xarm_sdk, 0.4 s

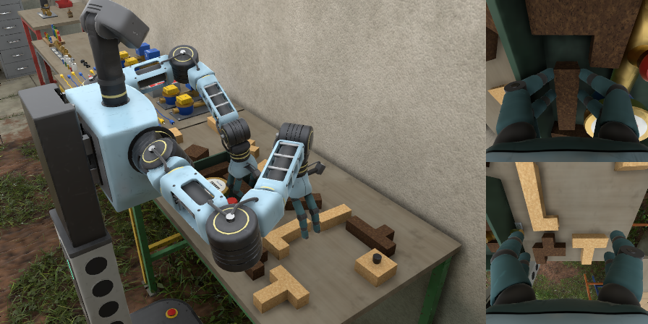R 333 -359 961, 0 0 -100, 0 -100 0, 112, tips 19 -69 129, 19 69 129, -19 69 129, -19 -69 129. L 381 -80 856, 16 1 -99, -99 1 -16, 31, tips 19 23 130, 19 -24 131, -19 -23 131, -19 23 131. Base. Camera -222 -1021 1660, 45 72 -53, 84 -55 -3
right.set_servo_cartesian([333.0, -359.4, 960.9, -179.9, 0.2, 0.2])
right.set_gripper_position(850)
right.move_thumb(18.6, -69.3, 129.1)
right.move_index(18.6, 69.4, 129.3)
right.move_middle(-18.6, 69.0, 129.3)
right.move_ring(-18.6, -68.9, 129.3)
left.set_servo_cartesian([381.3, -79.9, 856.3, -170.9, 0.6, -90.4])
left.set_gripper_position(233)
left.move_thumb(18.6, 23.1, 130.1)
left.move_index(18.6, -23.7, 130.8)
left.move_middle(-18.6, -23.5, 130.5)
left.move_ring(-18.6, 23.4, 130.6)
base.move(0.0, 0.0, 0.0)

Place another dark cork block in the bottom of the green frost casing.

right.set_servo_cartesian([332.9, -359.6, 960.8, -179.9, 0.2, 0.2])
right.move_thumb(18.6, -69.2, 129.6)
right.move_index(18.6, 68.9, 129.2)
right.move_middle(-18.6, 69.3, 129.2)
right.move_ring(-18.6, -69.3, 129.1)
left.set_servo_cartesian([381.4, -80.0, 855.0, -170.8, 0.6, -90.4])
left.set_gripper_position(138)
left.move_thumb(18.6, 23.7, 130.2)
left.move_index(18.6, -25.3, 130.8)
left.move_middle(-18.6, -25.0, 130.5)
left.move_ring(-18.6, 23.9, 130.6)
base.move(-0.2, -0.1, 0.0)
